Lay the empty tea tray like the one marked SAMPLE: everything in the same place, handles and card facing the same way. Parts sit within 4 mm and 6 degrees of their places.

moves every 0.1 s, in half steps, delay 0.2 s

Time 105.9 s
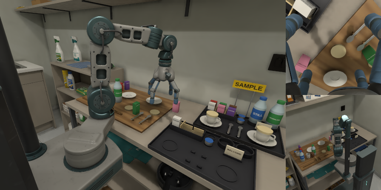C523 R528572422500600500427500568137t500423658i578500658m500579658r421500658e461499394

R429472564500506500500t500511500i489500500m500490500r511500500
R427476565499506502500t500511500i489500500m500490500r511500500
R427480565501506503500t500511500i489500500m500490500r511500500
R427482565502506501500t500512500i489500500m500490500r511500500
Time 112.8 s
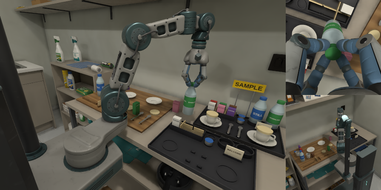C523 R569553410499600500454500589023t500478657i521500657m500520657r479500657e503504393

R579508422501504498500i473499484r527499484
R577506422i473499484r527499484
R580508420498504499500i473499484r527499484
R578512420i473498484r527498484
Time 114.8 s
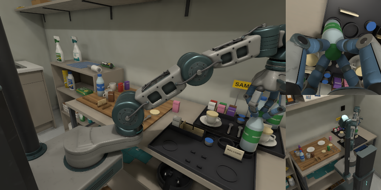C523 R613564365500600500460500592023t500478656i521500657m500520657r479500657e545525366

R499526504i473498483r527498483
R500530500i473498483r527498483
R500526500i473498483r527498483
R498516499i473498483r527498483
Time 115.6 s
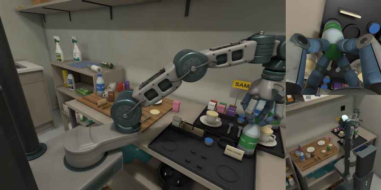C523 R612572365500600500461500592023t500478656i521500657m500520657r479500657e542523368

R500500500t500509496i485499493m500485493r515499493
Rt500501500i499500500m500499500r501500500
Rt500498500i502500500m500502500r498500500
Rt500496500i504500500m500504500r496500500
R499502502t500494500i506500500m500508500r494500500
Rt500494500i506500500r494500500
Rt500495500
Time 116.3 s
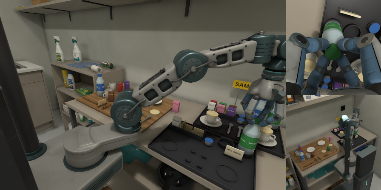C523 R613572365500600500461500592030t500474657i524500657m500523657r476500657e542523368

Rt500499500
R500492500
R500476500
R496466501
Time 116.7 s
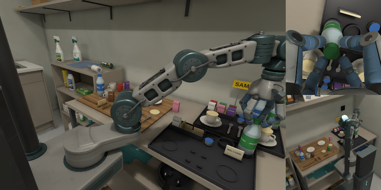C523 R613572366500600500461500592041t500469657i529500657m500529657r471500657e543523368

R491464503
R477470512500502500500
R457482522500504500500
R435494534500506500500
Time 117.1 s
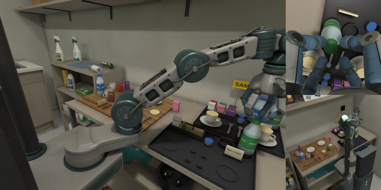C523 R611565366500600500461500592041t500470657i530500657m500530657r470500657e542521368

R417502543500506500500
R408508544499506502500
R405512548499506502500
R403518547500506500500e400468544
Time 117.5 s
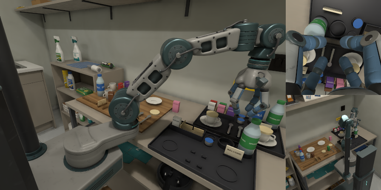C523 R597564373500600500465500594041t500470657i530500657m500530657r470500657e523510377

R401522546500506500500e399476546
R403522549499506502500e405478541
R405524548499508502500e408478534
R406526546499508502500
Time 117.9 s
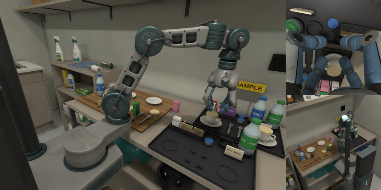C523 R576568384501600500469500595041t500470657i530500657m500530657r470500657e501504386

R406526546499506502500
R406528546499506502500
R406530546500506500500
R406530546500506500500
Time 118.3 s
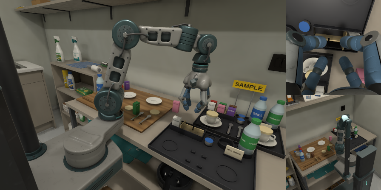C523 R556574393500600500474500597041t500470657i530500657m500530657r470500657e482500391

R408532546499506502500
R410534547499506502500
R408536546499506502500
R408538544500504500500
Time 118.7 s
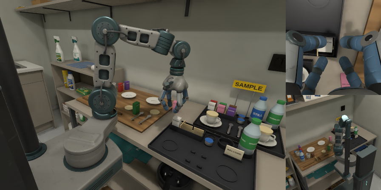C523 R536581403500600500479500598041t500470657i530500657m500530657r470500657e465499393

R413542544500506500500
R423542538
R433540531499504502500
R450538524501504503500
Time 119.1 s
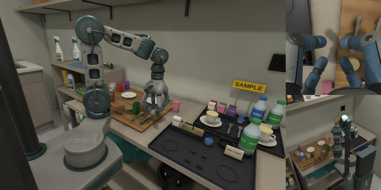C523 R517589413501600500483500599041t500470657i530500657m500530657r470500657e452498393

R470532516502504501500
R485522508
R495510503
hold
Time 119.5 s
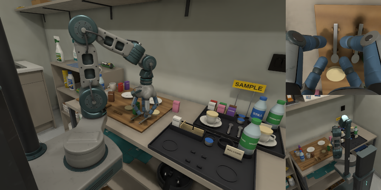C523 R508597417500600500486500599041t500470657i530500657m500530657r470500657e449498392

hold
hold
hold
R502510501500502500500t500504500i496500500m500495500r504500500
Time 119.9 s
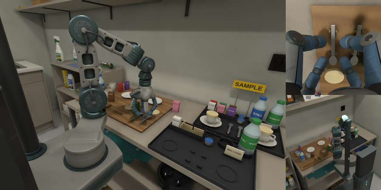C523 R508598417500600500486500599041t500470657i530500657m500530657r470500657e449498393

R499518502
R499524502t500504500i496500500m500495500r504500500
R500524500t500504500i496500500m500495500r504500500
R501522498t500504500i496500500m500495500r504500500
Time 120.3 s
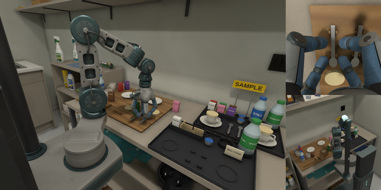C523 R508601418500600500486500599032t500474657i526500657m500525657r474500657e451498393

R500518500t500504500i496500500m500495500r504500500
R500510500t500504500i496500500m500495500r504500500
Rt500504500i496500500m500495500r504500500
Rt500504500i496500500m500495500r504500500
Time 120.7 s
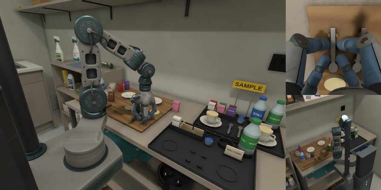C523 R508605418500600500486500599022t500479657i522500657m500519658r478500657e453499394

Rt500504500i496500500m500495500r504500500
Rt500504500i496500500m500495500r504500500
Rt500504500i496500500m500495500r504500500
Rt500504500i496500500m500495500r504500500
